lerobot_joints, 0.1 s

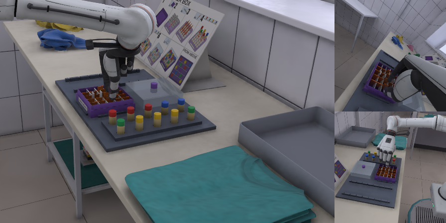R joints 14 14 87 10 106 -137, 577 38 940, 1 12 -99, 11 99 12, 8, tips 21 43 177, 22 86 178, 9 61 103, -14 57 93, -31 56 84. Torso joints 301. Base. Camera 138 -1096 1460, 44 79 -43, 88 -47 5
{"j1.pos": 13.7, "j2.pos": 14.3, "j3.pos": 86.8, "j4.pos": 10.0, "j5.pos": 105.6, "j6.pos": -136.5, "grip.pos": 6, "thumb_x.pos": 21.4, "thumb_y.pos": 43.4, "thumb_z.pos": 177.0, "index_x.pos": 22.1, "index_y.pos": 85.7, "index_z.pos": 178.0, "middle_x.pos": 8.8, "middle_y.pos": 60.6, "middle_z.pos": 103.5, "ring_x.pos": -14.5, "ring_y.pos": 57.4, "ring_z.pos": 93.3, "little_x.pos": -30.9, "little_y.pos": 56.1, "little_z.pos": 84.0, "t1.pos": 301.5, "forward.pos": 0.0, "left.pos": 0.0, "turn_left.pos": 0.0}

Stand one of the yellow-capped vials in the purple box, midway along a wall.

{"j1.pos": 15.8, "j2.pos": 16.0, "j3.pos": 81.3, "j4.pos": 5.9, "j5.pos": 112.0, "j6.pos": -138.9, "grip.pos": 21, "thumb_x.pos": 21.5, "thumb_y.pos": 31.0, "thumb_z.pos": 177.3, "index_x.pos": 21.1, "index_y.pos": 100.7, "index_z.pos": 178.0, "middle_x.pos": 9.3, "middle_y.pos": 61.0, "middle_z.pos": 104.6, "ring_x.pos": -14.6, "ring_y.pos": 57.5, "ring_z.pos": 93.2, "little_x.pos": -30.0, "little_y.pos": 55.2, "little_z.pos": 84.7, "t1.pos": 301.5, "forward.pos": 0.1, "left.pos": 0.2, "turn_left.pos": 0.0}
